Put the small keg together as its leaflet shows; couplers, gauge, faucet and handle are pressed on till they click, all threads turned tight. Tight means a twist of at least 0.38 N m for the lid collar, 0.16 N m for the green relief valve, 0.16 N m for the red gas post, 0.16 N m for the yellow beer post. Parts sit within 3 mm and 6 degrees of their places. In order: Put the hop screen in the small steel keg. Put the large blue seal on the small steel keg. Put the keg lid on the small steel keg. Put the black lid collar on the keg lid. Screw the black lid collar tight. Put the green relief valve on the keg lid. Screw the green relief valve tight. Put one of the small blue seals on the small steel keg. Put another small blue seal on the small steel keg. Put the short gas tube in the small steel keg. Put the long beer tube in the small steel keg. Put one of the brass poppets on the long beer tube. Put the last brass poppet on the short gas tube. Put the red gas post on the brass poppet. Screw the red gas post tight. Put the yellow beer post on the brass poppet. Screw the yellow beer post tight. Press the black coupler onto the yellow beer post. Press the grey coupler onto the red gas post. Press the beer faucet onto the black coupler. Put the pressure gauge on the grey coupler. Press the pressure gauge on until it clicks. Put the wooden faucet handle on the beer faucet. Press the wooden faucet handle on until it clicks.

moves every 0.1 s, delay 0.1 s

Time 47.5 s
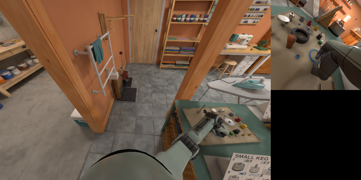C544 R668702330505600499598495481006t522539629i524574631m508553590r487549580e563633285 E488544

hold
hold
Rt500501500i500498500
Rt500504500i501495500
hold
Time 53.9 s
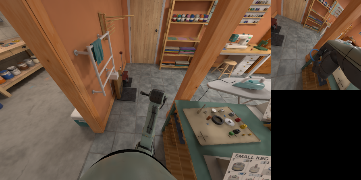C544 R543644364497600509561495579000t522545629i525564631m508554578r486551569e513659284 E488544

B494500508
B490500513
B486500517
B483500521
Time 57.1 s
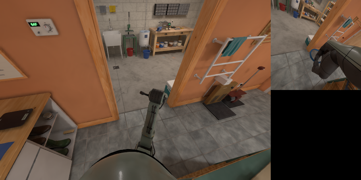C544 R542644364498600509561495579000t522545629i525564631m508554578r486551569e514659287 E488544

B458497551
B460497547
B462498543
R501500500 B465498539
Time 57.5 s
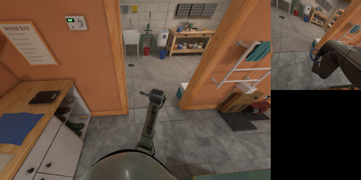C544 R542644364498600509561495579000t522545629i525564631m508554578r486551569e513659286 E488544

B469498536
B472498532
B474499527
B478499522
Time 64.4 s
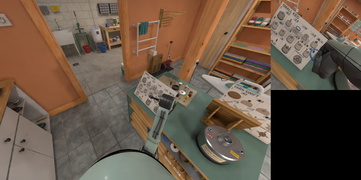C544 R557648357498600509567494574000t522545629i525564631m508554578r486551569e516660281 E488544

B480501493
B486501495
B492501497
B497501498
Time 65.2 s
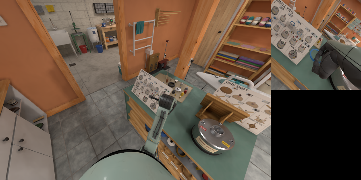C544 R557648357499600509567495574000t522545629i525564631m508554578r486551569e517660279 E488544

hold
hold
hold
R514500492500498500500 B500500500
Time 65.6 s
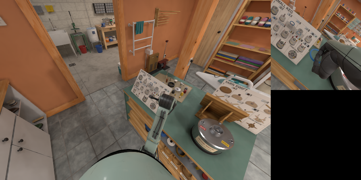C544 R557648357499600509567495574000t522545629i525564631m508554578r486551569e517660279 E488544

R529500484500497500500
R539501479500496500500
R544501476500495500500
R546500475500495500500
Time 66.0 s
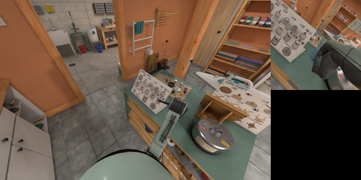C544 R570649350498600508562495578000t522545629i525564631m508554578r486551569e522660276 E488544

R547500475500496500500
R547501475500496500500
R546501475500495500500
R546500475500495499500
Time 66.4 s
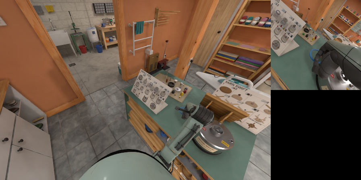C544 R591649339497600508557495582000t522545629i525564631m508554578r486551569e533658271 E488544

R546501475500495499500
R546502475500495500500
R546502474500495500500
R546503475500495499500
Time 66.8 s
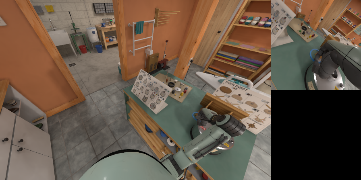C544 R612650327496600508549495587000t522545629i525564631m508554578r486551569e546654267 E488544

R546504475500495499500
R546505475500496500500
R544506476500496500500
R536509480500496499500
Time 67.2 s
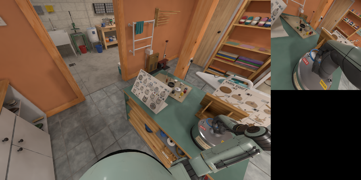C544 R633652316495600508542495590000t522545629i525564631m508554578r486551569e559647262 E488544

R527512485500497499500
R515514492
R505514497
R500509500500500499500
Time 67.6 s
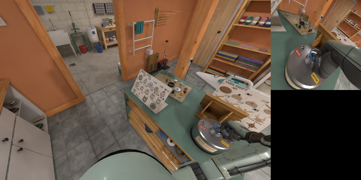C544 R643658311495600508539495592000t522545629i525564631m508554578r486551569e565642258 E488544

hold
hold
R500500500
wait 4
R498502500
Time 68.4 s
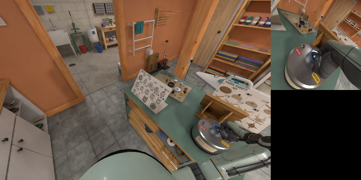C544 R643659311495600508539495592000t522545629i525564631m508554578r486551569e564643258 E488544

R497505500
R498507500
R499506500
R500503500
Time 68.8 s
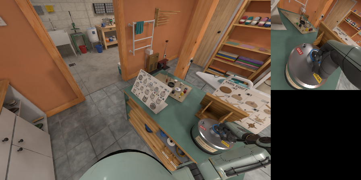C544 R642661311495600508539495592000t522545629i525564631m508554578r486551569e563644258 E488544

R500501500
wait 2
Rt501502499i500498499
Rt500501500i500499500
Rt500499500i500501500
hold
Rt500498500i500502500
Rt500498500i500502500
Rt500495500i499507500m500500501r500500501
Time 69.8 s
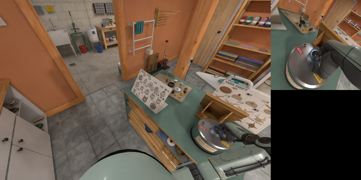C544 R642662311495600508539495592000t522544629i526565630m508554578r486551569e563644258 E488544

Ri498510500m500499506r500498505
Rt500498500m500499508r500499506
Ri499502500m500499508r500499507
R500496500m500500505r500499506
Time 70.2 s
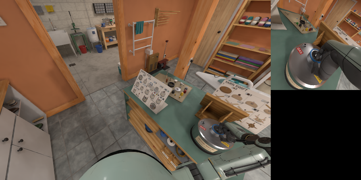C544 R642662311495600508539495592005t522540629i524575631m508552584r487549574e563644258 E488544

R500490500i500498500
R500485500m500500502
R499481500r500500501
R499484500
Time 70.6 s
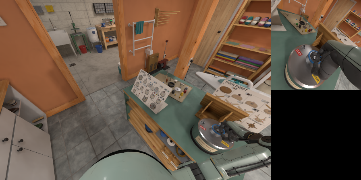C544 R642657311495600508539495592004t522540629i524573631m508552589r487548579e564643258 E488544

R500492500
hold
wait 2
Rt501496505i499505507
Rt500482516i496521517
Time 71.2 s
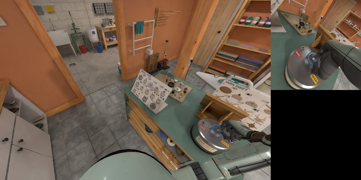C544 R642654311495600508539495592004t522540629i524573631m508552589r487548580e566642258 E488544

Rt500467520i496539518
Rt498458513i498539509
Rt499467503i500528500
Rt498481498
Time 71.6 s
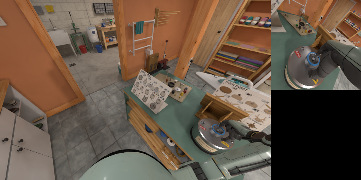C544 R642654311495600508539495592057t522506650i519613651m508552589r487548580e566642258 E488544

hold
Rt499497499
hold
R494498504t500503501i500492502
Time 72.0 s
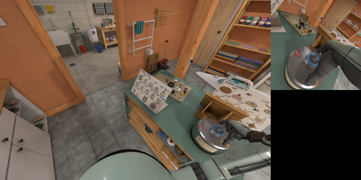C544 R642654311495600508539495592082t520487648i520625648m508552589r487548580e566642258 E488544

R482494511t500507501i500488502
R470492519t500510501i500487501
R461492525t500511500i500489500
R457494527t500511500i500490500
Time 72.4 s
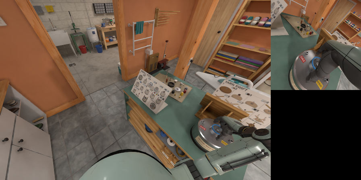C544 R633651317496600508539494592066t520496649i520611650m508552589r487548580e562644261 E488544

R456494528t500511500i500490500
R456495528500499500500t500510500i500489500
R456495528500498500500t500511500i500489500
R455495528499496501500t500510500i500489500
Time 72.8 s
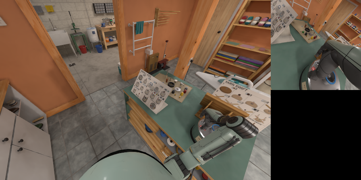C544 R613649329496600508538494592046t520510649i520597650m508552589r487548580e552650266 E488544

R455495529500493501500t500510500i500490500
R456496528500491500500t499510500i500490500
R456496528500491500500t499510500i500494500
R456495528500492500500t499510500i500494500
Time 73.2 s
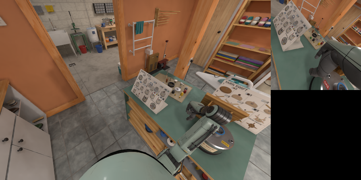C544 R593647342496600506528495596027t520523649i520584650m508552589r487548580e544653273 E488544

R456495527500491501500t500501499i500496499
R455495527500491501500t501504499i501492499m500500498r500500497
R455494527500492500500t500502500i500499500m500500501r500500501
R455494526500492500500t500503500r500500501
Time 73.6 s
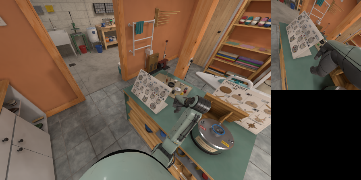C544 R573645354495600505515495599017t519529648i521578650m508552588r487548578e537654279 E488544

R455493525500491500500t500499500i500501500
R454492525500491500500t500502500i500501500
R454492525501491500500
R454492524501491500500
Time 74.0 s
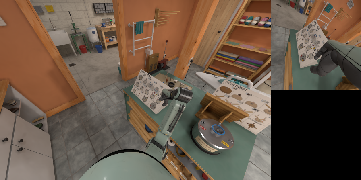C544 R552641366496600504502496600016t519531648i521580650m508552590r487548580e530653287 E488544

R454491523500492500500
R454491523500492500500
R454491522500492500500
R453490521500491500500
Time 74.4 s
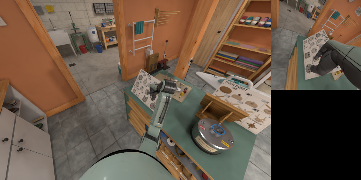C544 R531638376496600504489496599015t520532648i521580650m508552590r487548580e522650296 E488544

R453489521501491500500
R453489521501492500500
R453488520500492500500
R453488519500492500500
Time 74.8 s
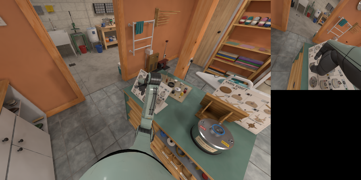C544 R510633386497600503476496597015t520532648i521580650m508552590r487548580e514646304 E488544

R453488519501491500500
R453487518501491500500
R453486517501492500500
R452486517501492500500
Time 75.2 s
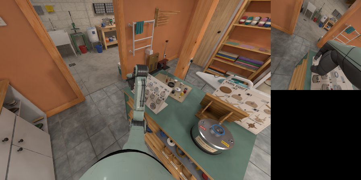C544 R489627394497600503463497593015t520532648i521580650m508552590r487548580e504640313 E488544

R452486517500492500500
R452486517500492500500
R452486517501491500500
R453486516501491500500
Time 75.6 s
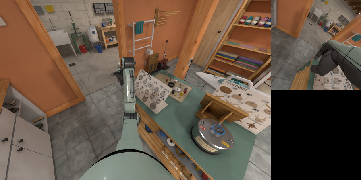C544 R467621402498600502451497587015t520532648i521580650m508552590r487548580e493631321 E488544

R453485516501492501500
R453485516501492501500
R453486517501492500500
R456487516501492500500
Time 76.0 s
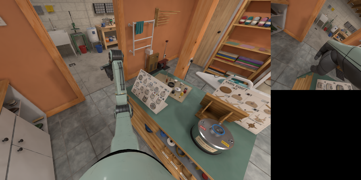C544 R446614409497600501440497580015t520532648i521580650m508552590r487548580e482621327 E488544

R463489513502493500500
R472491510502495501500
R480493508501497501500
R488496505501498500500
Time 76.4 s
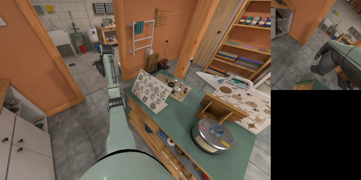C544 R430610414498600502433497574015t520532648i521580650m508552590r487548580e474610331 E488544

R495499503
hold
hold
R501500499
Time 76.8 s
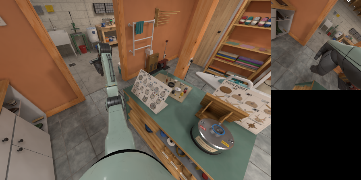C544 R428609416498600503432497573015t520532648i521580650m508552590r487548580e472608332 E488544

B500500499
B502500495
B504500488
B506500481
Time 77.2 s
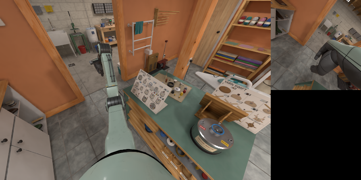C544 R428609416498600503432496573015t520532648i521580650m508552590r487548580e472608332 E488544

B507500474
R502500501 B509500468
B511500463
B513499458
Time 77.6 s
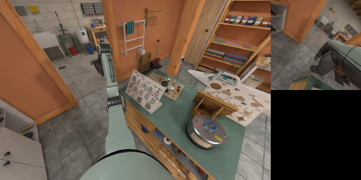C544 R428609416498600503432496573015t520532648i521580650m508552590r487548580e471608331 E488544

R501500501 B514499452
B516499448
B517499445
B518499442
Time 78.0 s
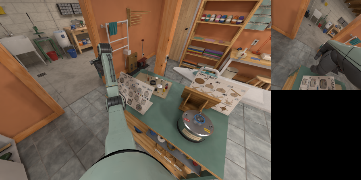C544 R428609416498600503432496573015t520532648i521580650m508552590r487548580e470608330 E488544

B519499438
R501500500 B519499436
B519499435
B520499434
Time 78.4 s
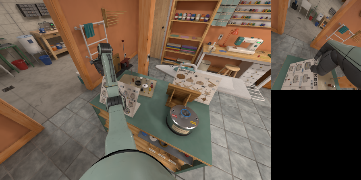C544 R429609416498600503432496573015t520532648i521580650m508552590r487548580e470608330 E488544

B521499433
B520499433
B520499434
B520499436
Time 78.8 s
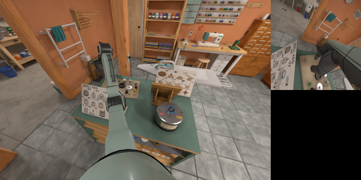C544 R429609416498600503432496573015t520532648i521580650m508552590r487548580e470608330 E488544

B519499438
B517499441
B516499445
B516499449
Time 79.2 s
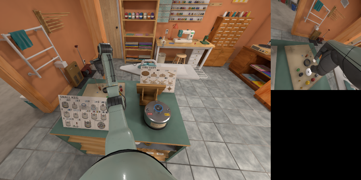C544 R429609416498600503432496573015t520532648i521580650m508552590r487548580e470608330 E488544

B515499453
R499500500 B513499459
B511499465
R499499499500500500500 B509499470
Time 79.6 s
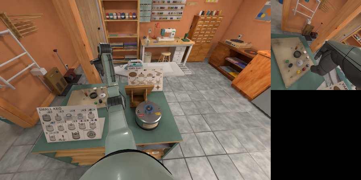C544 R428610416498600503432496573015t520532648i521580650m508552590r487548580e471608331 E488544

B507499476
B505499482
R498500499 B504499489
B502499495
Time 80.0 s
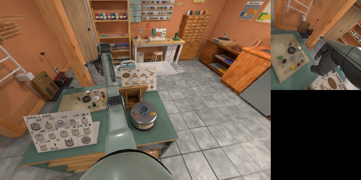C544 R428609416497600503432496573015t520532648i521580650m508552590r487548580e472608332 E488544

R499500499
hold
hold
hold
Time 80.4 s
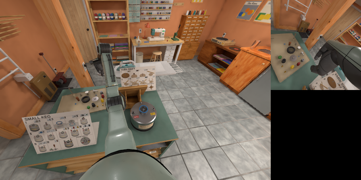C544 R428609416498600503432496573015t520532648i521580650m508552590r487548580e472608332 E488544

hold
hold
hold
R500500500 B500500500
R500504500e500504500
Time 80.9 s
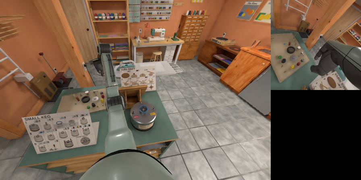C544 R428609416498600503432496573015t520532648i521580650m508552590r487548580e472608332 E488544

R500510500e500511500
R500516500e500516500
R500520500e500520500
R500524500e500523499
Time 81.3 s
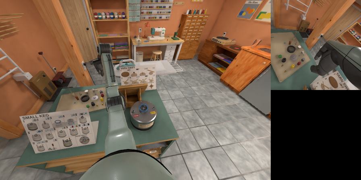C544 R428610415498600503432496573015t520532648i521580650m508552590r487548580e472607332 E488544

R500525500e500524499
R500523500e500523499
R500522500e500522500
R500520500e500521500
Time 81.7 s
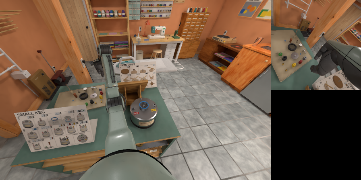C544 R428611415498600503432496573015t520532648i521580650m508552590r487548580e472608331 E488544

R500520500e500520500
R500520500e500520500
R500520500e500521500
R500520500e500521500
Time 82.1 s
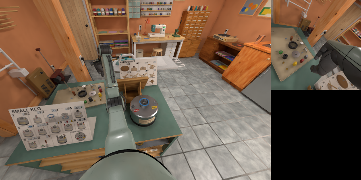C544 R428611416498600503432496573015t520532648i521580650m508552590r487548580e472608331 E488544

R500521500e500521500
R500521500e500521500
R500520500e500521500
R500520500e500521500
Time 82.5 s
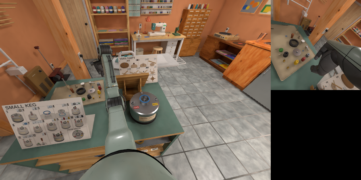C544 R428611416498600503432496573015t520532648i521580650m508552590r487548580e472608331 E488544

R500521500e500521500
R500518500e500519500
R500513500e500515502
R500507499
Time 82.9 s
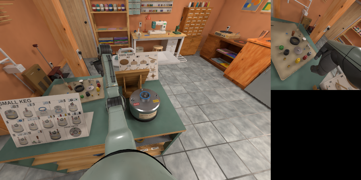C544 R428610416498600503432496573015t520532648i521580650m508552590r487548580e472608332 E488544

hold
hold
hold
hold
